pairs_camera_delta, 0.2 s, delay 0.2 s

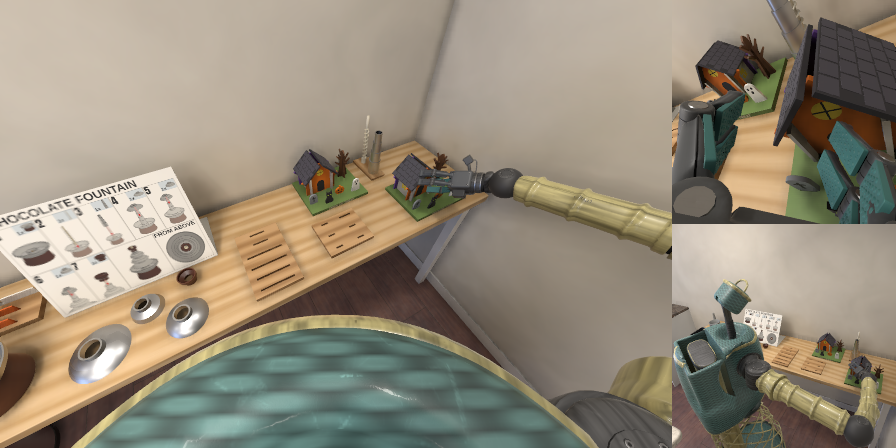R 320 -148 849, -76 -13 64, 62 17 77, 80. Base. Head -1 51. Camera 696, 0 -62 -78

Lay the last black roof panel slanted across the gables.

position x=+23 y=-19 z=-65
